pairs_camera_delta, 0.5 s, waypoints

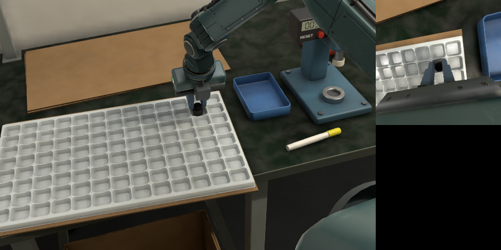R 22 -53 1166, -2 50 86, 97 -20 13, 19. Camera 1525, -6 -77 -64

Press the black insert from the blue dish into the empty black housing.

position x=+0 y=-2 z=-1 rotation rx=+0.1 ry=+0.0 rz=+0.0 grip=+22
